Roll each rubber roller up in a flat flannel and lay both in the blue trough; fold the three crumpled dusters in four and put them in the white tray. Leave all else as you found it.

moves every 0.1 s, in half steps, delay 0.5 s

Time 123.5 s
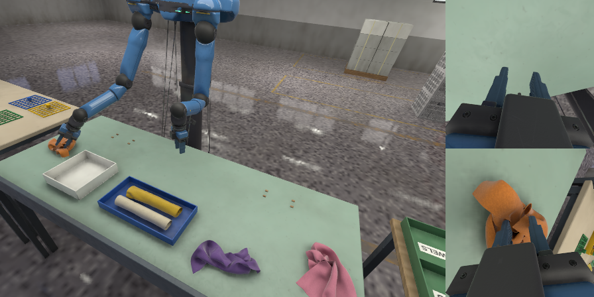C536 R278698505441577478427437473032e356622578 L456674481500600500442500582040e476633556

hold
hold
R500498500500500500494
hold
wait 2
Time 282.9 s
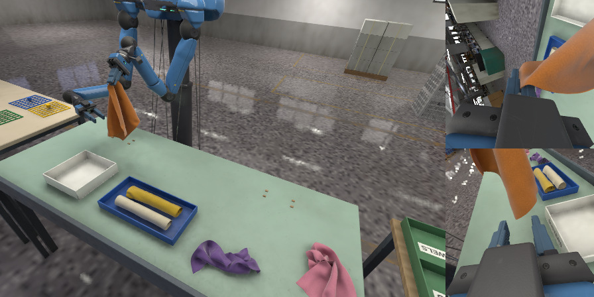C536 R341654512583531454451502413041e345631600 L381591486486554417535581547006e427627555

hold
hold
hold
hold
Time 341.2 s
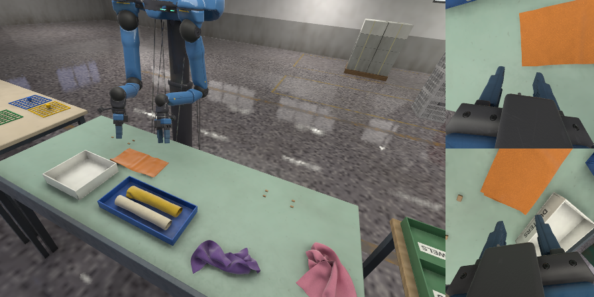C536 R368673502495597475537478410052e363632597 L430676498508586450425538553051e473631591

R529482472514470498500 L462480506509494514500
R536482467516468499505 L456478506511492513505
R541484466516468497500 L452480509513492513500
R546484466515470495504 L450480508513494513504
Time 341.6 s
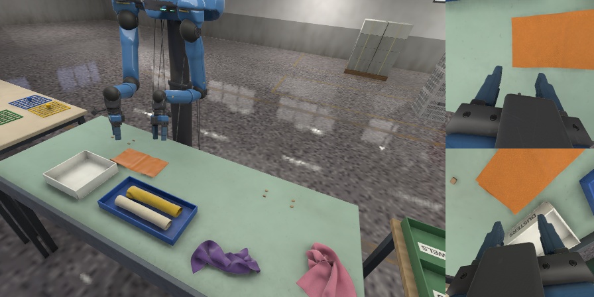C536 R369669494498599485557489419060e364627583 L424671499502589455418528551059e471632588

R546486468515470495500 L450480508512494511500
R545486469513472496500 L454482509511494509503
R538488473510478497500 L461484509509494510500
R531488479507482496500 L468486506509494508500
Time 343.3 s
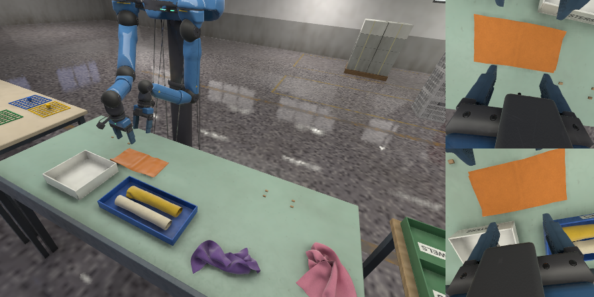C536 R389661478506599512591500458077e372602549 L400661503487595472409500542076e460634573

R500544500e500540500 L500544500e501540502
R500538500e500538500 L500538500e500540500
R500536500e500538500 L500536500e500540500
R500538500e500540500 L500538500e500540500
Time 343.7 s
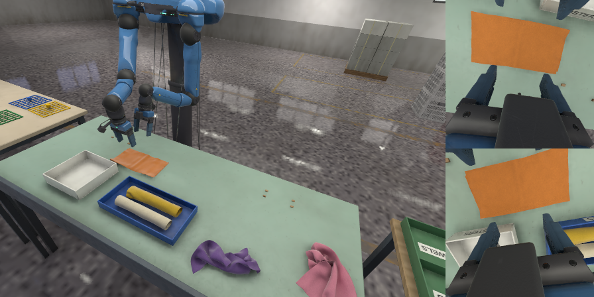C536 R389667478506599512591500458077e373606549 L400667503487595472409500542076e460639573

R500540500e500540500 L500540500e500540500
R500538500e500540500 L500538500e500540500
R500538500e500540500 L501540502e500540500
R500538500e500540500 L500538500e500540500
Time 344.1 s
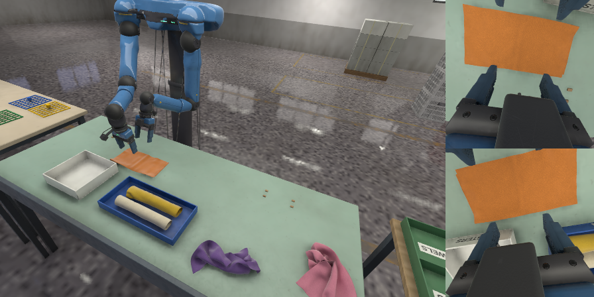C536 R389676478506599513591500458077e373615549 L400676503487595472409500542076e460648574

R500536500e500540500 L500536500e499540498
R500528500e500540500 L500528500e497540497
R501516502e500528500 L500516500e497528497
hold
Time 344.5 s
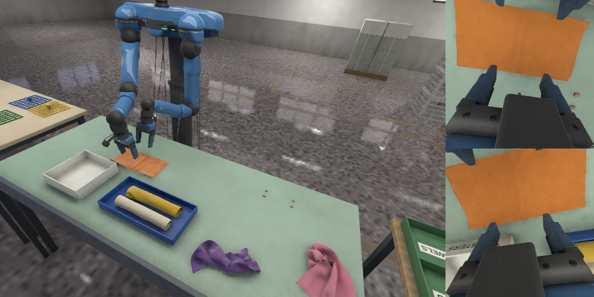C536 R389686478506599512591500458077e373624549 L400686503487595472409500542076e460657574

R500500500
L501500502
hold
hold
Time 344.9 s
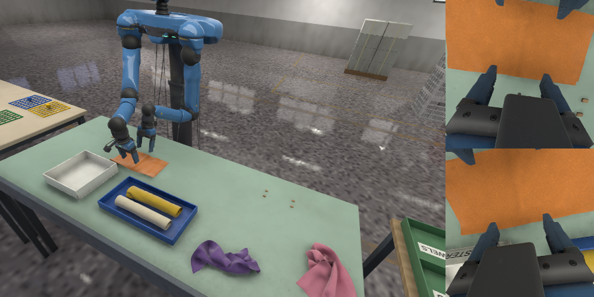C536 R389694478506599512591500458077e372633549 L400694503487595472409500542076e460666573

R501510502502500499500 L495510491502500499500
R503522503504498499500 L492522482
R506528504504498499500 L492528475504498501500
R508528504502498499500 L491530473504498501500
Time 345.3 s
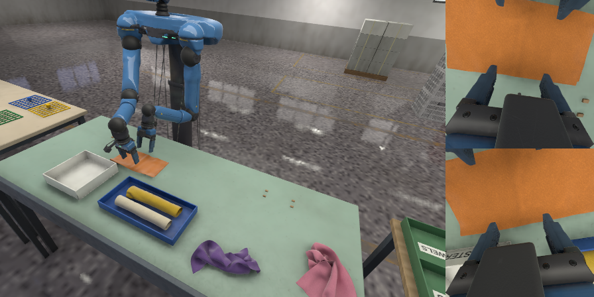C536 R389694478506599512591500458077e372634549 L400694503487595472409500542076e460667573

R505528503502498499500 L493526479504498499500
R503524501502498499500 L496522487
R501520502 L498518492
R501516502 L499514498
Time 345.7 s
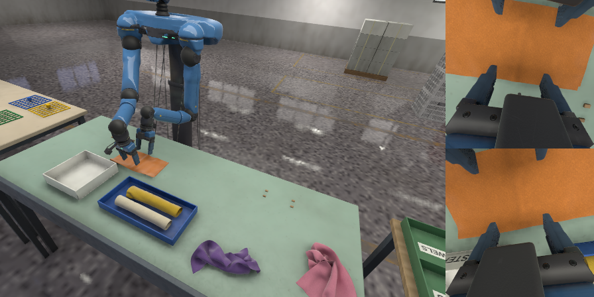C536 R389697478507599514591500459077e373634549 L399697500488595473409500542076e458667572

R500514500 L500512500
R502510499 L500512500
R500510500500500500497 L500510500
R500508500500500500509 L501508502
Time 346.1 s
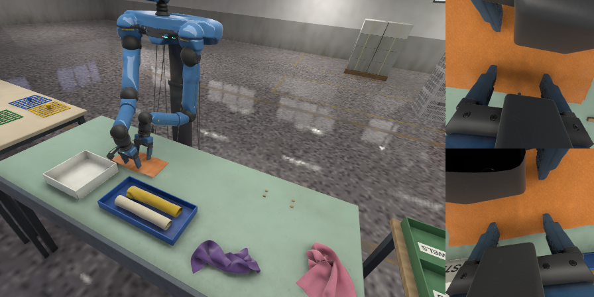C536 R390703479507598516592500460077e373632547 L398703496488596475409499540076e456667569

hold
hold
hold
hold
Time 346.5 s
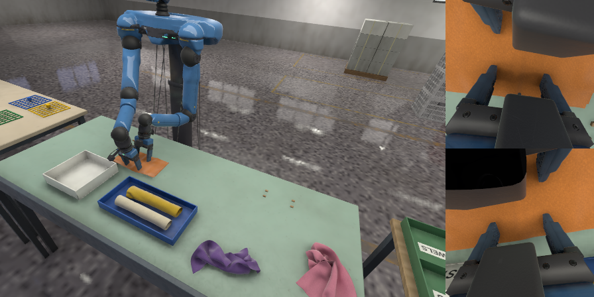C536 R391706479507599516592500460077e373631546 L398705496488596475408499540076e456667569

hold
R500508500502500499494 L500508500503500501494
hold
L501508502
R499508503
hold
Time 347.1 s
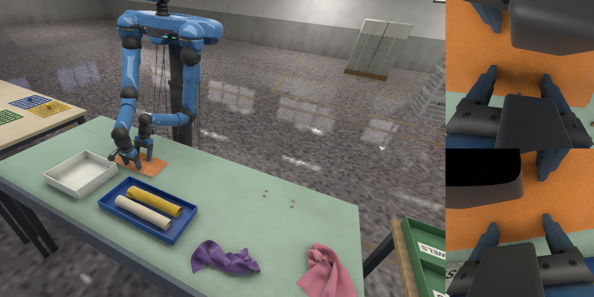C536 R391706479507599516592500460076e374630546 L398705496488596474409500540076e456667569

hold
R499508503500500500494 L501508502502500499494
hold
hold
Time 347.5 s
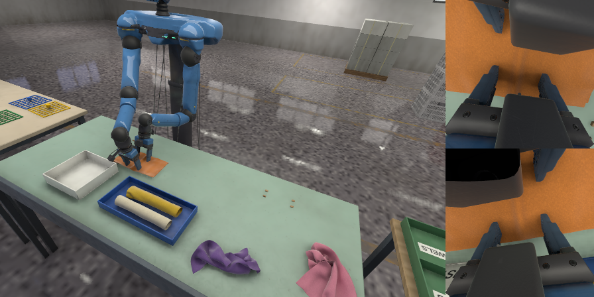C536 R391706478507598516592500460070e374629545 L398705496488596475408499540070e456667569

hold
hold
hold
hold
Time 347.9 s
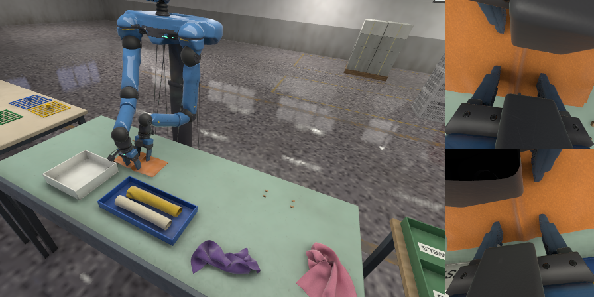C536 R391706479507599516592500460065e374630546 L398705496489596475408500540065e456667569

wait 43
R499508504502500499494 L501508502501500502494
hold
L501508502502500499500
hold
hold
hold
hold
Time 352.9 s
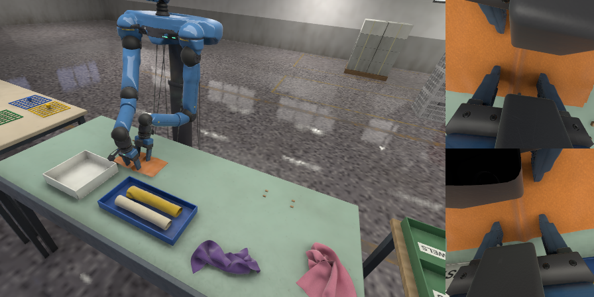C536 R391706479507599515592500460064e374630546 L398705496488596474408499540065e456667569

L501508502
hold
hold
hold
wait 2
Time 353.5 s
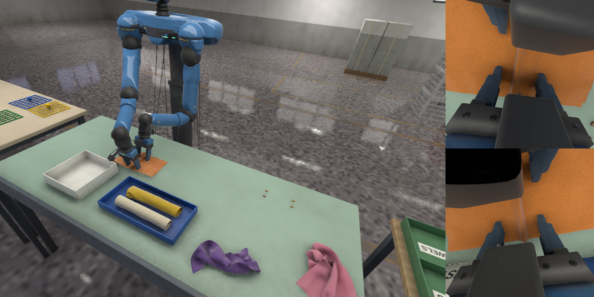C536 R391706479507599516592500460059e374630546 L398705496488596475408500540059e456667569

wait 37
R501508504502500499494 L501508502502500499494
hold
hold
hold
L503508501
hold
R499508504500500500494 L501508502501500502494
hold
R499508504502500499500 L503508503502500499500
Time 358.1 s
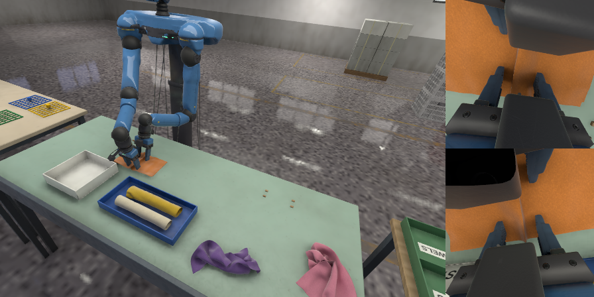C536 R391706479507599516592500460053e374630546 L398705496489596475408500540053e456667569

hold
hold
hold
hold
hold
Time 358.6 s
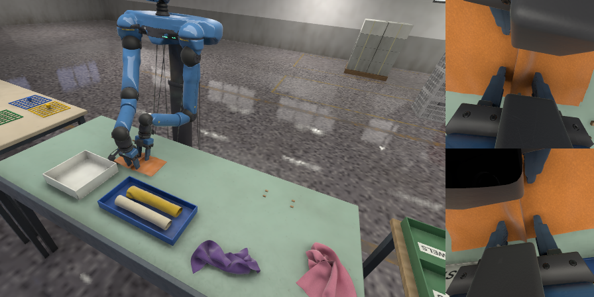C536 R391706479506599515592500460047e374631547 L398705496488596474408499540047e456667570

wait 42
R499508504502500499494 L501508502502500499494
hold
hold
hold
hold
hold
R501508504502500499494 L503508501500500500494
L503508503
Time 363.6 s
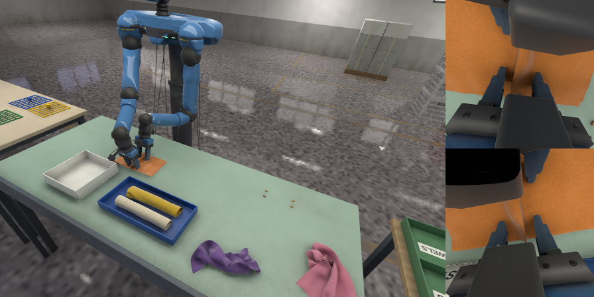C536 R391706479507599515592500460047e374631547 L398705496488596475408499540047e456667569

hold
hold
hold
hold
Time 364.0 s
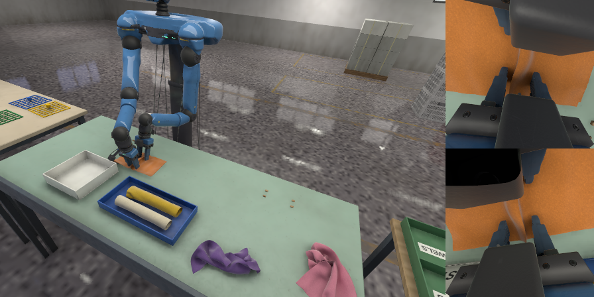C536 R391706479507599516592500460041e374631547 L398705496488596475408499540041e456667569

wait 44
R499508504500500500494 L501508502502500499494
L501508504
hold
hold
L503508501
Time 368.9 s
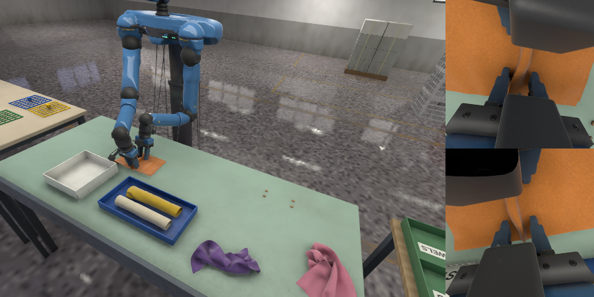C536 R391706479507599516592500460035e374631547 L398705496488596474408499540035e457667570

hold
R501508502502500499494 L503508501502500499494
R501508504
hold
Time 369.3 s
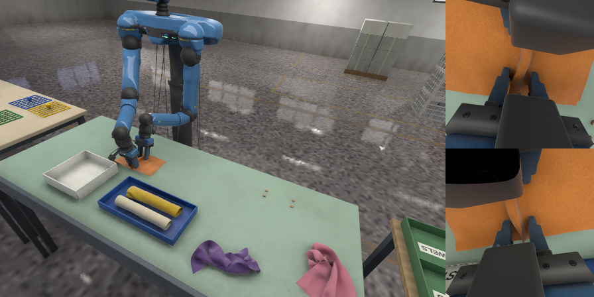C536 R391706479506599515592500460030e374632548 L398705497488596474408499540030e457667570

hold
R499508504502500499494 L503508503502500499494
hold
hold
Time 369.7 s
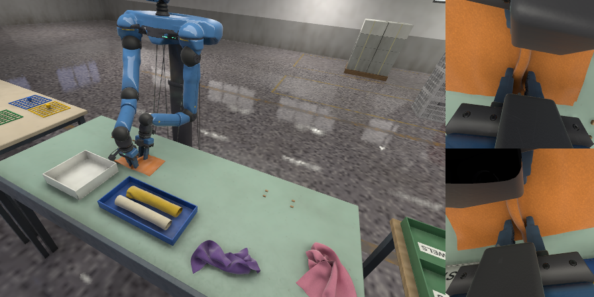C536 R391706480507599515592500460024e374632547 L398705497488596474408499540024e457667570

hold
hold
hold
hold
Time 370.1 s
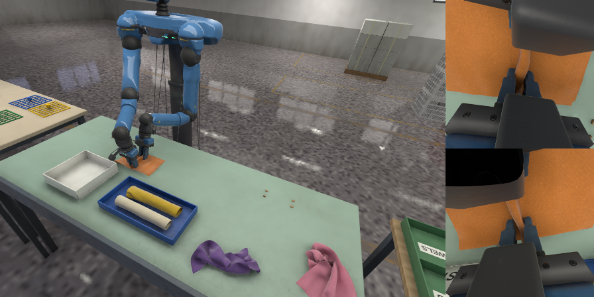C536 R391706480507599515592500460018e374632548 L398705497488596475408499540018e457667570

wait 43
R501508502502500499494 L503508503502500499494
R501508504
hold
hold
hold
hold
R499508503500502500496 L503508501501500497494
hold
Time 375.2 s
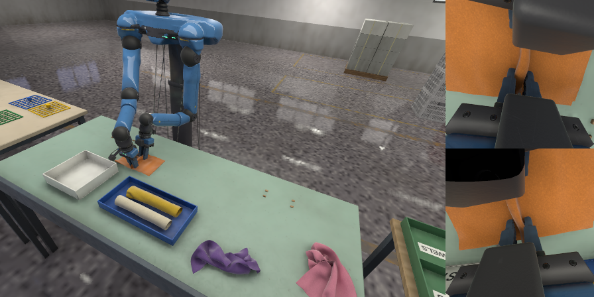C536 R391706480507599516592500460018e374632548 L398705497488596475408499540018e457667570

R499508503502500499497
L503508501
R499508503 L503508501502500499494
hold
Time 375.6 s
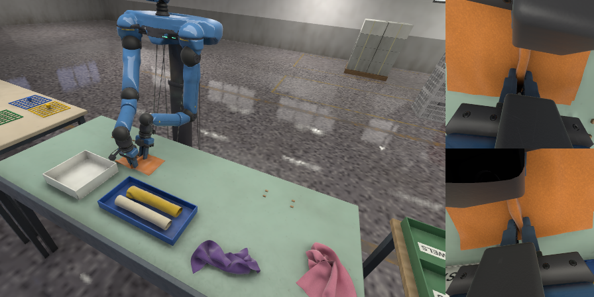C536 R391706480507599516592500460009e374632548 L398705497488596475408499540012e457667570

R499508504 L503508501502500499495
R499508504502500499490 L503508503500500500495
L503508501500500500495
hold
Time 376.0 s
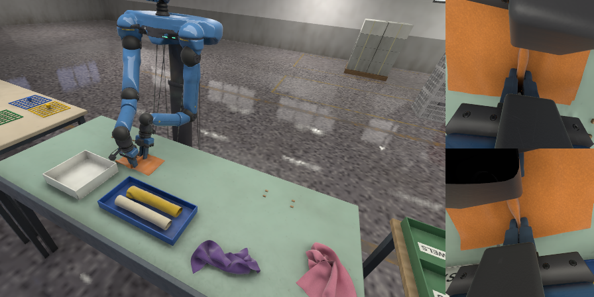C536 R391706480507599516592500460006e374632548 L398705497488596475408499540011e457667570

hold
R499506503 L501508502
L501506504
R499506504
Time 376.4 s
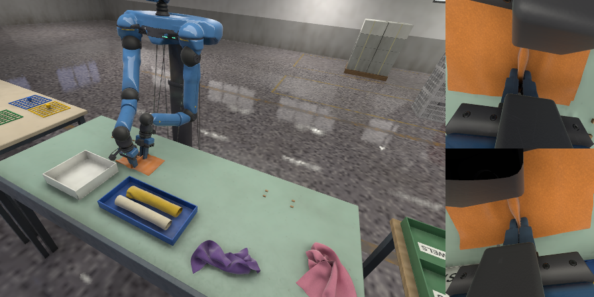C536 R391706480507598516592500460006e374633548 L398705497487596474408499540010e457667571

hold
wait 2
L503506501
R499504503
R499500503 L503502501
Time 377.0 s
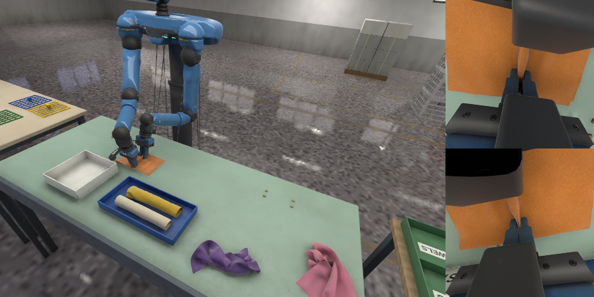C536 R391706480507598516592500460006e374633548 L398705498488596474408499540010e457667571

R499496503 L503496501
R498490501 L501490502
R500484500 L500484500
R500476500498500501500 L500478500
R500470500 L500472500498500501500
R499466498497500503500 L499468498496500501500
R499462496497500503500 L497464497496500501500
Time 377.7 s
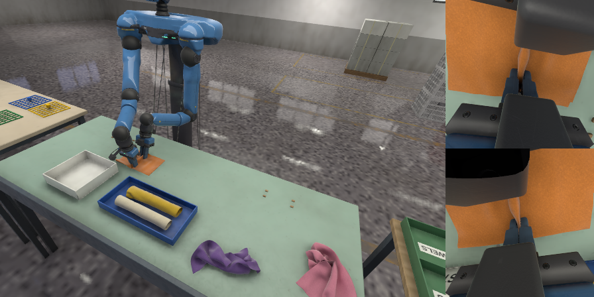C536 R391705481507598516592500460006e373634549 L399705498488596475408499540010e457667571

R497460497496500501500 L497462497496500501500
R497460497494500502500 L498464494494500502500
R497460497495500504500 L498466494494500502500
R497460497493502504500 L497466497493502504500
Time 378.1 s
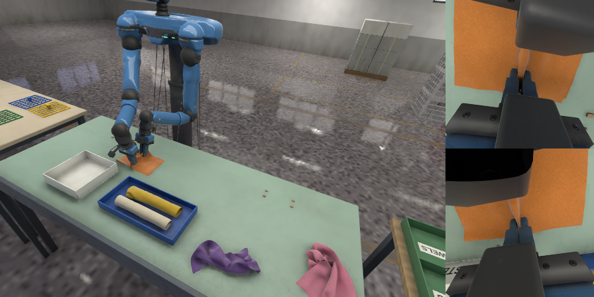C536 R391701481507599515592500460006e373635550 L399701498488596475408499540010e457667570

R497460497492504502500 L497466497491504505500
R496460499492506502500 L497466497490506503500
R493462498491506505500 L496468495490506503500
R493464498489508506500 L496470495489508504500
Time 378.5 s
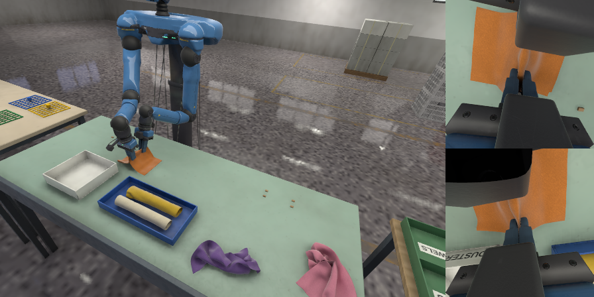C536 R391692480505599511592500460006e373637552 L398692497486595471408499540010e456667569

R493466498489510504500 L498472494489510504500
R491468497489510504500 L496474495489510504500
R487472498489512504500 L493478492489512504500
R485474499488514502500 L492480490488514502500
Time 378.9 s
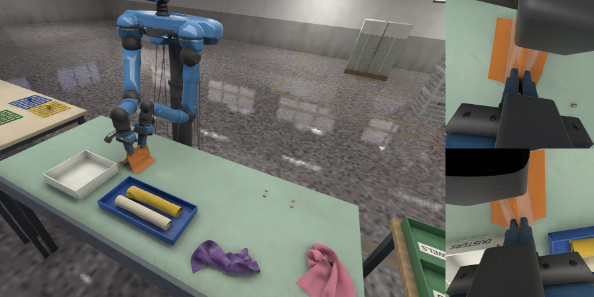C536 R390684479504600506591499458006e373638553 L398685496483593466409499542010e456667569

R480474498485520501500 L490482489485520501500
R474474498485524501500 L485482486485524501500
R470474499483526499500 L482482485483526499500
R468476500482528497500 L482484483480528498500
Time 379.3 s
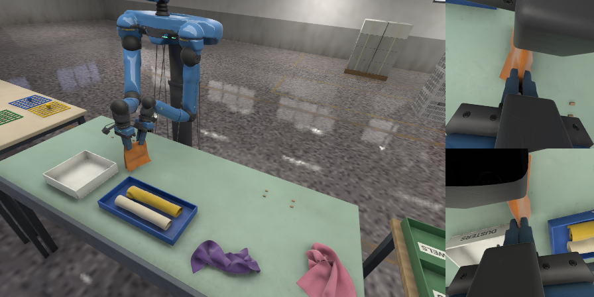C536 R388676479500600498588499452006e373640555 L397679495478589460413500548010e456667569

R466478498482530495500 L479486482480530496500
R466478498481532494500 L477486480480532496500
R463482497481532494500 L476486478481532494500
R461486498483532493500 L477486480481530494500
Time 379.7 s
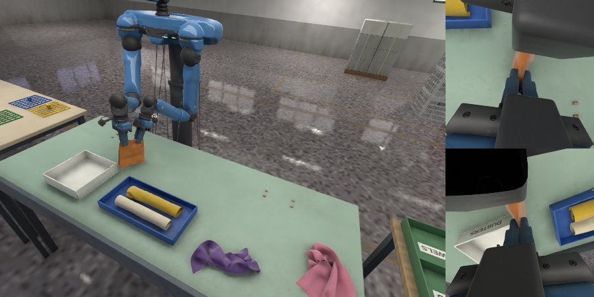C536 R384669478498599486579493439006e372643558 L394674492470584454421506561009e457667570

R463488497482530491500 L475486481482530491500
R464492499482528491500 L475486481484528490500
R463496497484528490500 L474488479486526488500
R461498496484528490500 L470488478486526488500
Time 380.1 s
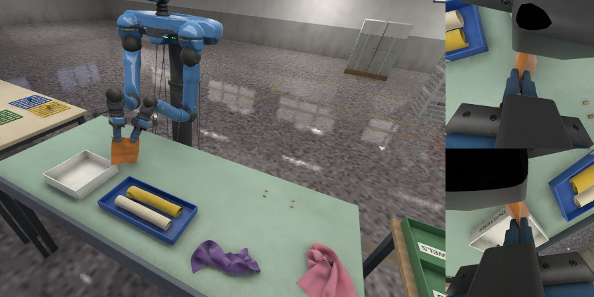C536 R376664478497596472563481425006e369647562 L390670488461577450438518576007e456667569

R458498493482530491500 L463488476485528486500
R455500491484530488500 L460488473485528486500
R455498490483530487500 L457488472485528486500
R453498490481530487500 L453488471482530485500
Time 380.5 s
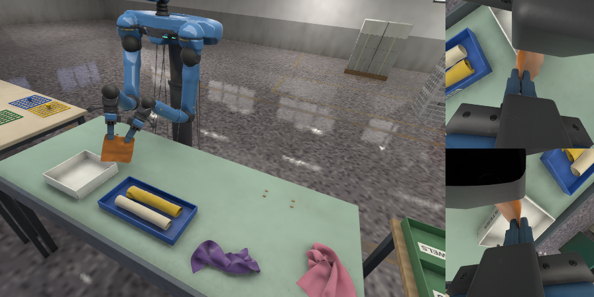C536 R368661477495592461543466416006e366651567 L384668483455574450458532585006e453666566

R453500490483528487500 L453488471482530485500
R453500490482526485500 L453490471483528487500
R455498490482526485500 L453490471483526487500
R459498490485524486500 L454490475485524486500
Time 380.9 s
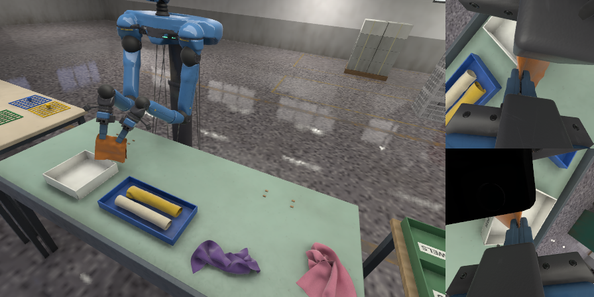C536 R359661476492587451520453414004e362654571 L376665477452573451481546587006e447665558

R461498491487522485500 L459490478486522488500
R466500492487518487500 L463492478487520492500
R471500495488516489500 L469492481489516493500
R477498495491512490500 L477494487491514492500
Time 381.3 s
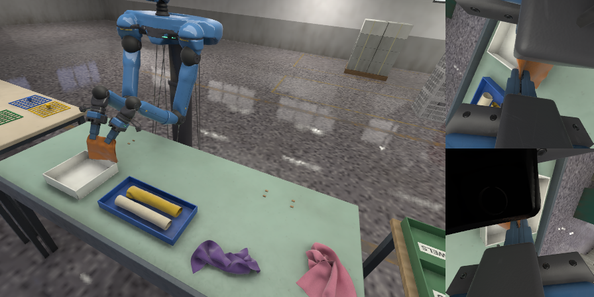C536 R348661473490581442495441419004e358656575 L366663471450572453506557582006e440662550

R487498498494508496500 L487496494
hold
hold
R502498499
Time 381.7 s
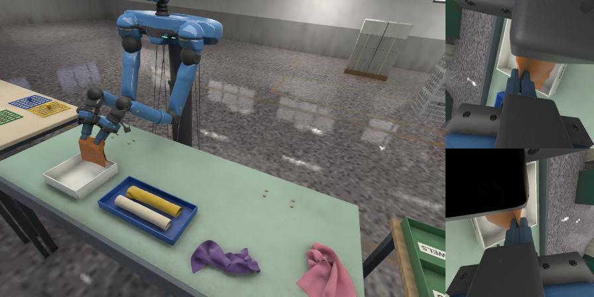C536 R339661471488575435476435428004e356657577 L356661465448572454525565572006e433658544

hold
hold
L500500500
hold
